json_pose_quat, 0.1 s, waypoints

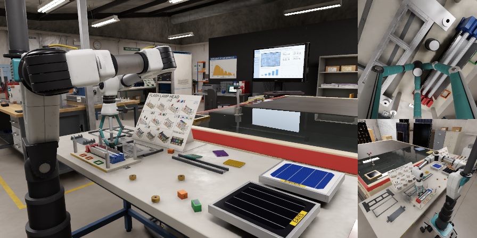R 329 195 46, -1 0 -100, -99 -16 1, 19, tips 0 -15 198, 14 8 199, -14 9 198. Base. Camera -93 -925 374, 59 79 -18, 80 -60 -2
{"arm": {"position": [0.329, 0.195, 0.046], "rotation": [0.003, 0.762, -0.648, -0.002], "gripper": 0.019, "thumb": [0.000, -0.015, 0.198], "index": [0.014, 0.008, 0.199], "middle": [-0.014, 0.009, 0.198]}, "base": [0.000, 0.000, 0.000]}

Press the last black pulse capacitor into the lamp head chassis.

{"arm": {"position": [0.329, 0.195, 0.043], "rotation": [-0.001, 0.762, -0.648, -0.001], "gripper": 0.005, "thumb": [0.000, -0.001, 0.194], "index": [-0.006, -0.003, 0.191], "middle": [0.006, -0.002, 0.190]}, "base": [0.000, -0.001, 0.000]}
